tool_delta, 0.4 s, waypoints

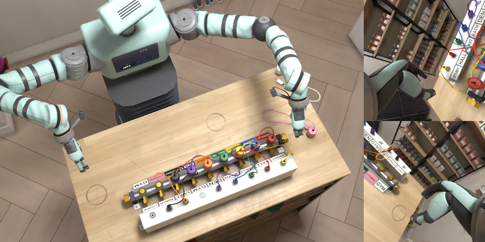R -401 1297 414, 0 100 0, 37 0 -93, 53, tips 13 6 104, 20 72 105, 6 72 105. L 348 1315 521, 18 98 1, -6 0 100, 20, tips 12 -17 104, 13 -62 105, 6 -37 62. Base. Camera 1572, -4 92 39, 100 4 0

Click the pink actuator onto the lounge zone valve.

R500500500500500500501t500500500i500500500 L500500500500500500510t500509501i501490501m499497515 B500500500
